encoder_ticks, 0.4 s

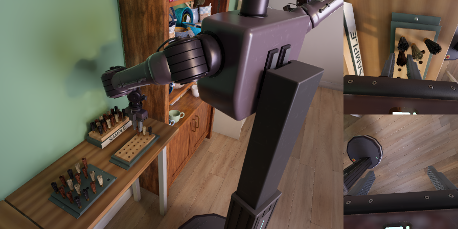R joints 38 141 -50 109 -77 36 76, 193 -590 490, 0 0 -100, 0 -100 0, 110. L joints 62 20 -90 56 -66 -16 55, 531 141 81, 0 0 -100, -92 -39 -1, 23. Torso joints 937. Base. Camera -357 597 839, 65 -50 -56, -61 -79 1
2482,3651,1479,3283,1169,2455,2912,110,2748,2277,1022,2683,1300,1861,2672,23,937,0,0,2048

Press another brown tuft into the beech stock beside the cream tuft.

2482,3651,1478,3284,1170,2454,2912,110,2759,2294,1032,2718,1278,1855,2690,23,937,0,0,2048
